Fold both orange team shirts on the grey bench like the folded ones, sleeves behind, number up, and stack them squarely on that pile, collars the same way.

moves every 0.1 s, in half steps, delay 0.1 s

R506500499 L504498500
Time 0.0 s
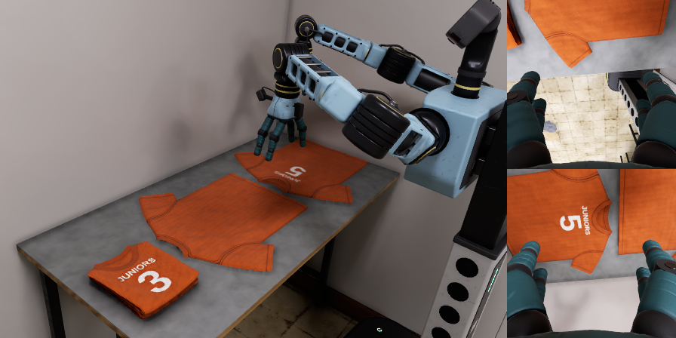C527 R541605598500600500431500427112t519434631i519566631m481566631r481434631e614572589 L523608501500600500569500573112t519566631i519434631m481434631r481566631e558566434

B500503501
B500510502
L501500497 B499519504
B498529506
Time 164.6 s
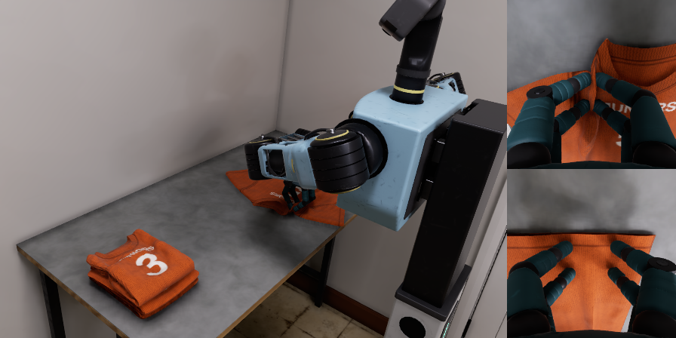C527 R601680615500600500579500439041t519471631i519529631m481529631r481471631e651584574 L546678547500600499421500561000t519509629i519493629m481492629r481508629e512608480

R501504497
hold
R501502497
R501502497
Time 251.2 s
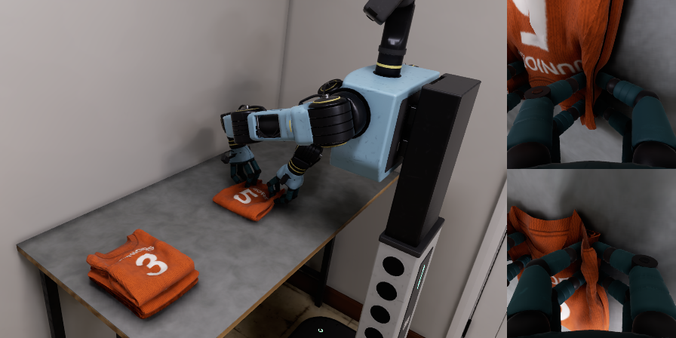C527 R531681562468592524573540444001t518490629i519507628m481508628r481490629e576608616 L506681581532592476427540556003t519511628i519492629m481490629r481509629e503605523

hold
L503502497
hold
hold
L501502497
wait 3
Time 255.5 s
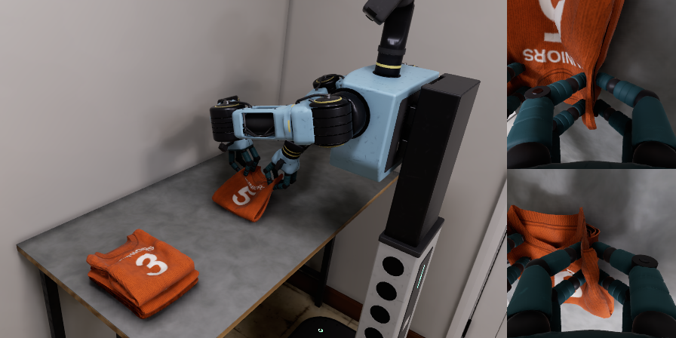C527 R528666559478594527576534445000t518490629i519507628m481508628r481491629e570602613 L504666578532594485427534559003t519511628i519492629m481490629r481510629e489598511

R493466484505500496500 L494466487505500496500
R489456481506500495500 L491458484506500495500
R488450479508500494500 L489452481506500495500
R487446480508498494500e466460473 L487446480508500494500
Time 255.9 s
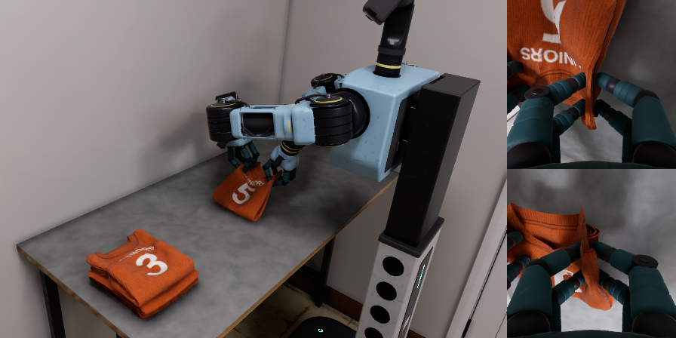C527 R527662558480594529577533445000t518490629i519507628m481508628r481491629e567601611 L503662577533593488428534560003t519511628i519492629m481490629r481510629e487597507

R487446480508498494500e464444472 L487444480508500494500
R487446482508500494500e464430472 L485444481508502494500
R490446483509500496500e468430473 L487444480508500492500
R492444486509496496500e473426475 L484444479508496492500
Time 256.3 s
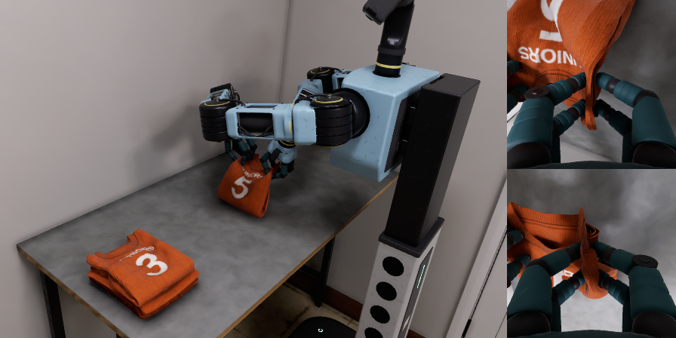C527 R524653554483593533578533448000t518490629i519507628m481508628r481491629e561593606 L501653573536593492429533562003t519511628i519492629m481490629r481510629e483594501

R491442489510490493500e479424477 L484444479510492493500
R491442491510486493500 L481442478510488493500
R491440491510484493500e488424479 L480440476510486493500
R492440492510484493500e492420477 L478440475510484493500
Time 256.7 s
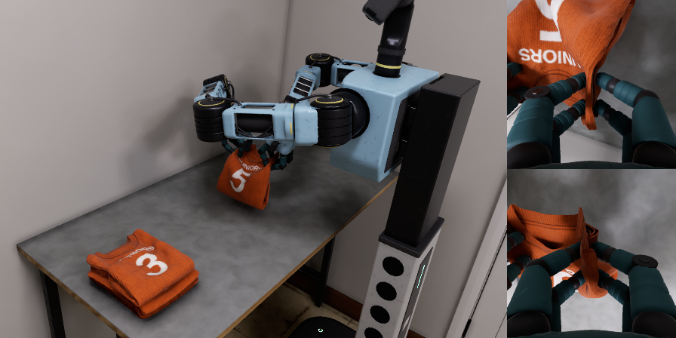C527 R522644552484591538581533452000t519490629i519507628m481508628r481491629e557582602 L498644570540592498428532561003t519511628i519492629m481490629r481510629e480591495

R490440493510482493500e497418477 L478440475510482493500
R492446497510482493500e499436478 L479446477510482493500
R493450499511482495500 L482450480508482494500
R495458502509480496500 L486458484508480494500r500465474
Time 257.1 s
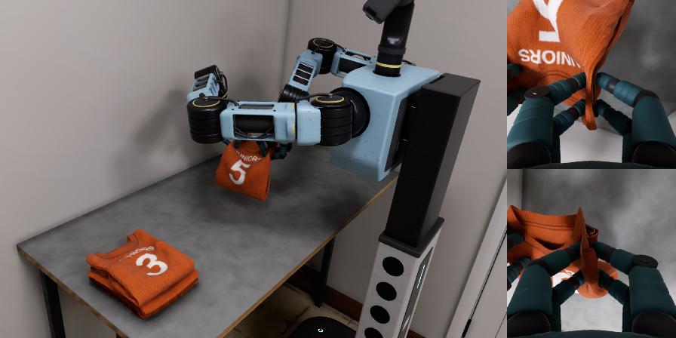C527 R520635551484590541587533462000t519490629i519507628m481508628r481491629e556570598 L494635567543590508423532556003t519511628i519492629m481490629r481510629e478588486

R496466506507476497500 L492466488506476495500
R499472512505472498500 L496472491505472498500
R500476515504468498500 L499476492504468498500
R503478521503464501500 L499478492502466499500
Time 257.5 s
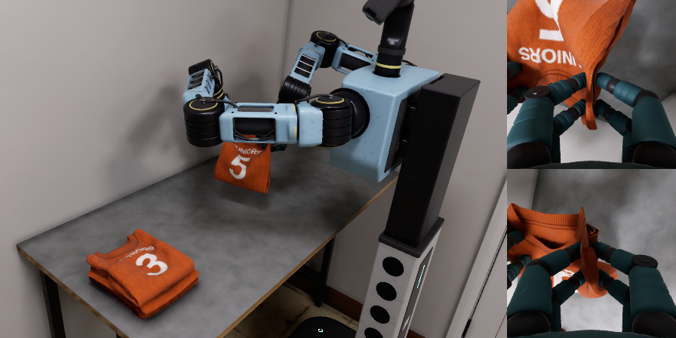C527 R519629552481588543591532475000t519490629i519507628m481508628r481491629e557565598 L492629565544588517418532547003t519511628i519492629m481490629r481510629e477587479

R502480525503464501500 L498480495502464499500
R505482531503464501500 L498482495500464500500
R505484535502464499500 L499482494500464500500
R506484539502464499500 L500484496502464499500
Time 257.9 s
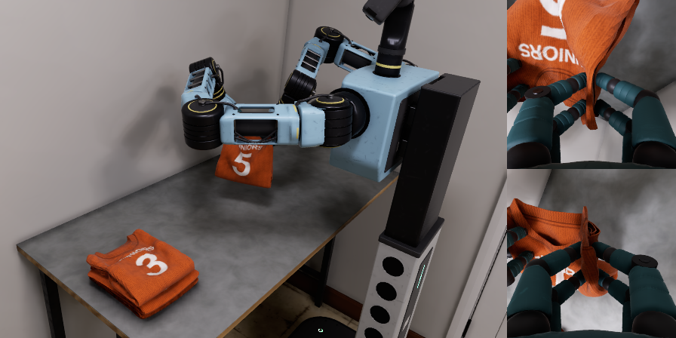C527 R519626556473588540594532493000t519490629i519506628m481508628r481491629e561563604 L491626564540588526410531531003t519511628i519492629m481490629r481510629e477586474

R506486539502464499500 L502484495502464499500
R505486541502464499500 L502486495502464499500
R505488541503464501500 L500486496502464499500
R504488542503464501500 L503488497502464499500
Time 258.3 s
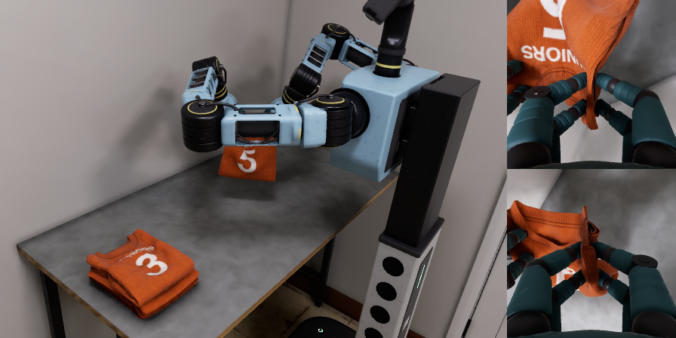C527 R519624562466588534594532513000t519490629i519506628m481508628r481491629e567561612 L490624563534588534406531513003t518511628i519492629m481491629r481510629e477585468

R504488542503464501500e555508554 L503488497502464499500
R503488540502464499500e554516553 L504488498500464500500
R502488539502464499500e554516548 L504490498500464500500
R501490537502464499500e557510545 L504490500500464500500
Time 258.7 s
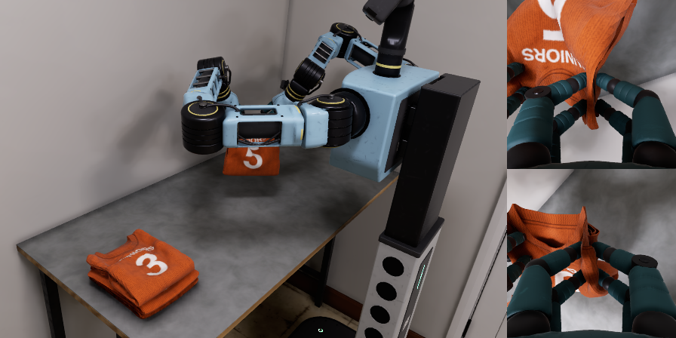C527 R519622568459587527589532532000t519490629i519506628m481508628r481491629e576562620 L490622562527587541405532494002t518511628i519492629m481491629r481510629e478584464

R500490535501464502500 L506490499500464500500
R499490533501464502500 L508488499500464500500
R499490533500464500500 L513488499500464500500
R498490534500464500500 L513488499500464500500
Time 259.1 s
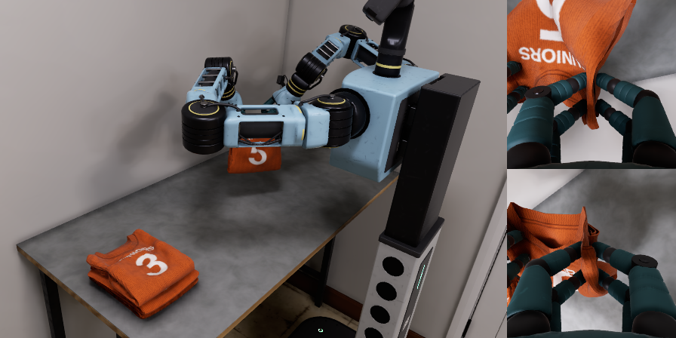C527 R519620574455587519581532549000t519490629i519506628m481508628r481491629e585563627 L491620563518587545408532476002t518511629i519492629m481491629r481511629e478583462

R496490535500464500500 L515490500501464502500
R495490533501464502500 L518490501500464500500
R495490533501464502500 L521490502500464500500
R495490533500464500500 L521492502500462500500
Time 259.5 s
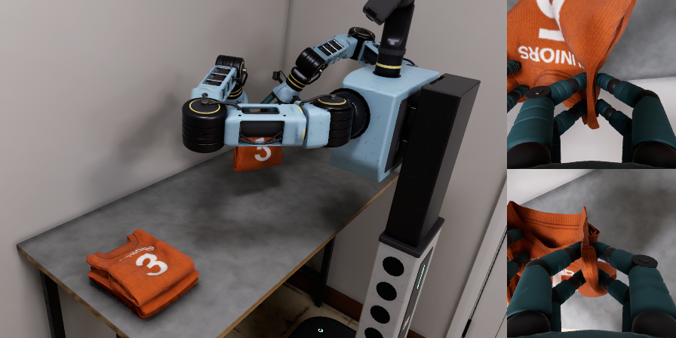C527 R518619578452587511572531562000t519490629i519506628m481508628r481491629e593566632 L492619563510587548414531460002t518511629i519492629m481491629r481511630e478582461

R495492533500466500500 L521492502500464500500r500463473
R494494531500468500500 L521492502500466500500e498488514
R494494527500470500500 L521494502500470500500e497484512
R496494521501476502500 L518496501500476500500e498486514
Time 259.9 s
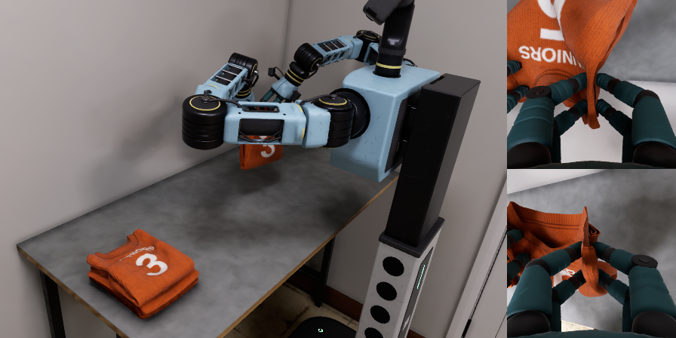C527 R517618584451587501557531576000t519490629i519506628m481508628r481491629e601568634 L495618563499587549425531442002t518511629i519492629m481492629r481511630e478580463

R498496516501482502500 L513496501500482500500t501476486e498490510
R500498509501488502500 L509498500500488500500e498500510
R500498504500494500500 Le499502507
hold
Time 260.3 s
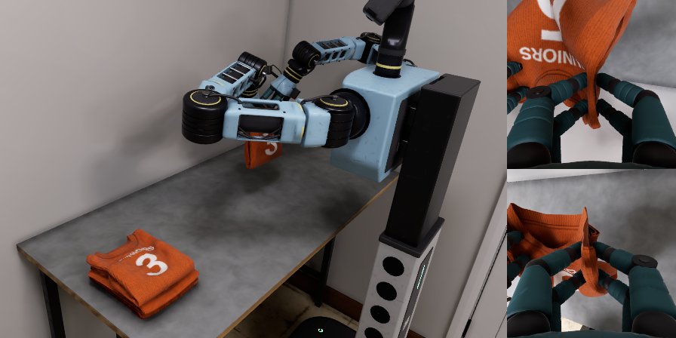C527 R516617587451587495548532582000t519490629i519506628m481508628r481491629e604569635 L497617563493587548432531434002t518511629i519493629m481492628r481511630e478579464

hold
hold
hold
hold
B499504500
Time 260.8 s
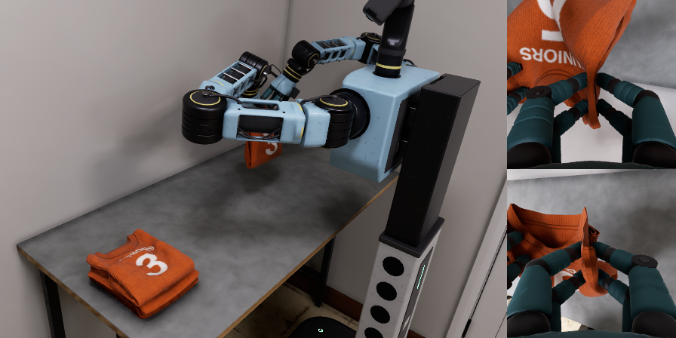C527 R516617587451587495547532583000t519490629i519506628m481508628r481491629e604569635 L497617564493587548433531433002t518511629i519492629m481492628r481511630e478579465

B498510500
L500498496 B497518500
B495525500
B494532500
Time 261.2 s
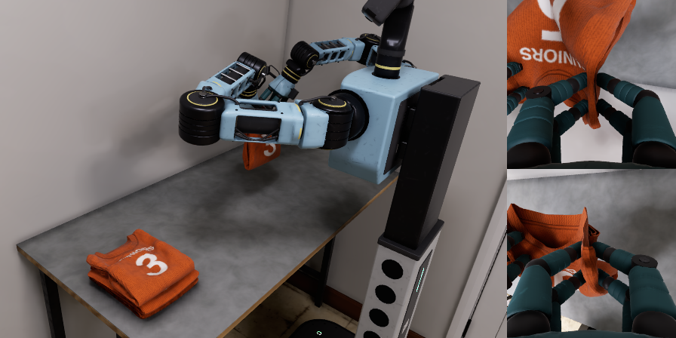C527 R514617583451587494547532582000t519490629i519506628m481508628r481491629e602569632 L495617559492587548432531433002t518511629i519492629m481492628r481511630e476579461

B493538500
B492544500
B490549500
B489554500
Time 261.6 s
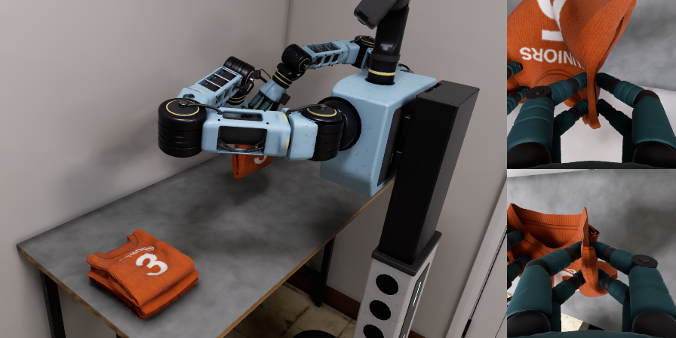C527 R505617567451587494547532582000t519490629i519506628m481508628r481491629e595569617 L487617543493587548432531433002t518511629i519492629m481492628r481511630e469579447

B489558500
B489562501
B488565501
B487567500
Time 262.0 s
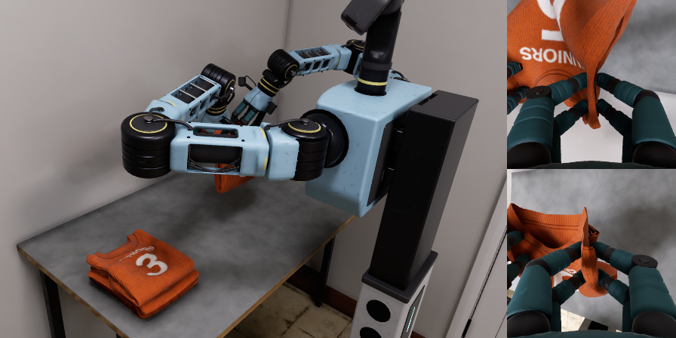C527 R494617544451587494547532583000t519490629i519506628m481508628r481491629e584569595 L475617520492587548433531433002t518511629i519492629m481492628r481511630e457579424

B487568500
B487568500
B487568500
B487567500
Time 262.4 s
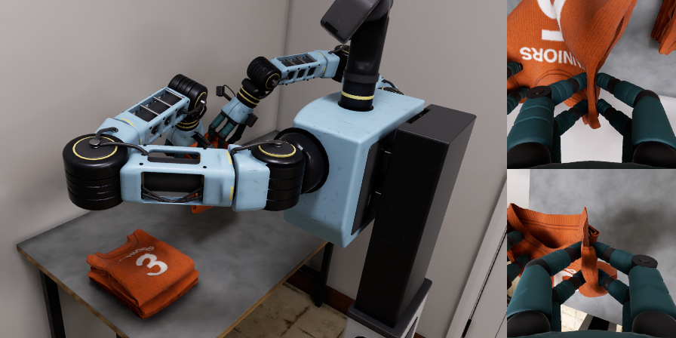C527 R480617517451587495547531583000t519490629i519506628m481508628r481491629e570569568 L462617493493587548433531433002t518511629i519492629m481492628r481511630e444579397

B487565500
B488562500
B489559501
B490555501
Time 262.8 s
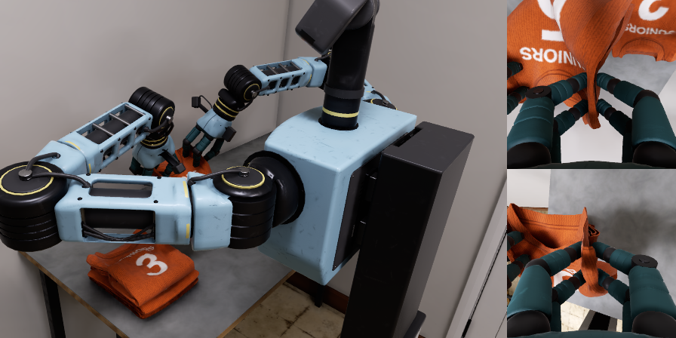C527 R467617491451587495547531583000t519490629i519506628m481508628r481491629e558569543 L449617467493587548433531433002t518511629i519492629m481492628r481511630e431579372

B490550500
B491545500
B493539500
B494532500
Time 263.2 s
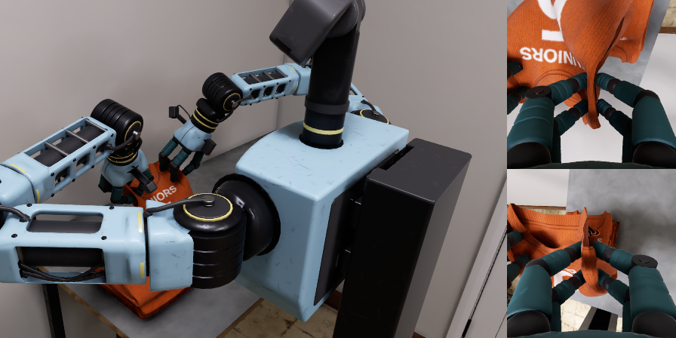C527 R458617472451587495547531583000t519490629i519506628m481508628r481491629e547569522 L439617448493587548433531433002t518511629i519492629m481492628r481511630e421579351

R503500503 B495525500
B496518500
B498511500
hold
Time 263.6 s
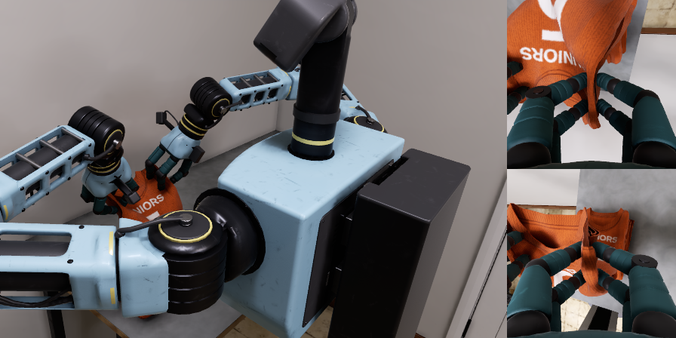C527 R453617463451587495547531583000t519490629i519506628m481508628r481491629e542569512 L435617439493587548433531433002t518511629i519492629m481492628r481511630e416579341

hold
hold
hold
hold
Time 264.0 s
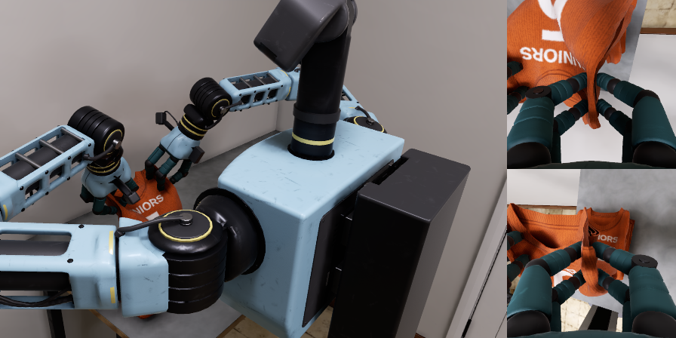C527 R453617463451587494547532583000t519490629i519506628m481508628r481491629e542569511 L435617439492587548433531433002t518511629i519492629m481492628r481511630e416579340

hold
hold
hold
hold
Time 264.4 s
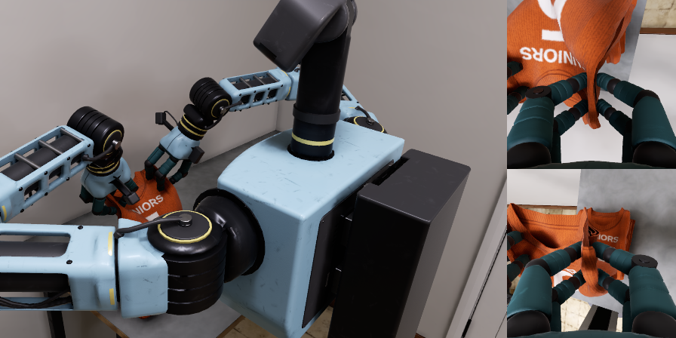C527 R453617463451587495547531583000t519490629i519506628m481508628r481491629e542569511 L435617439492587548433531433002t518511629i519492629m481492628r481511630e416579340

R506502499 L506502499
R510506498 L510506498
R514512498 L514512498
R519518498 L519516498
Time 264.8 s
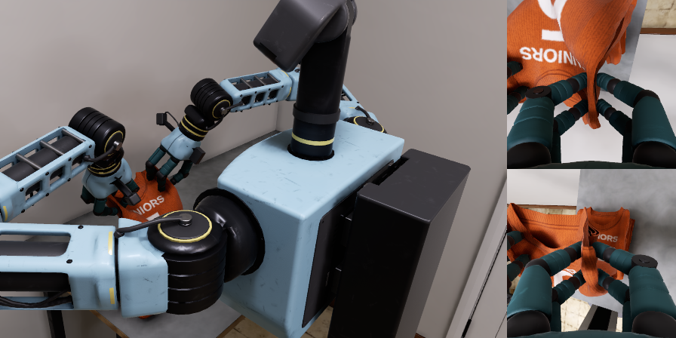C527 R454618463451587495547531583000t519490629i519506628m481508628r481491629e542570511 L435618439492587548433531433002t518511629i519492629m481492628r481511630e416579340

R522524499 L522522499
R522528499501500502500 L522526499501500502500
R520530500 L522530499
R520530500 L519532498503500501500
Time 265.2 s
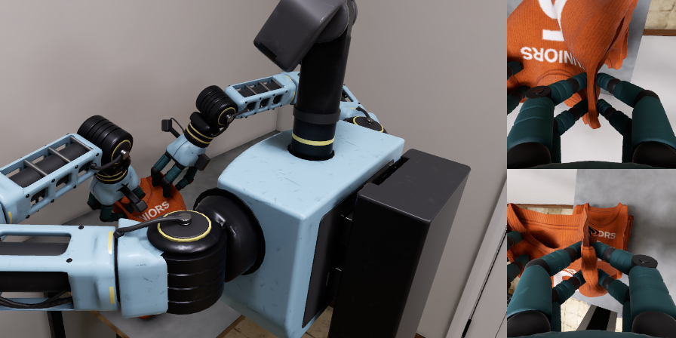C527 R457622463451587495547532583000t519490629i519506628m481508628r481491629e544571512 L438622439492587548432531433002t518511629i519492629m481492628r481511630e415580341

R515532500 L515532500
R511532500 L511532500
R506532499 L506532499
R503534501 L502534499
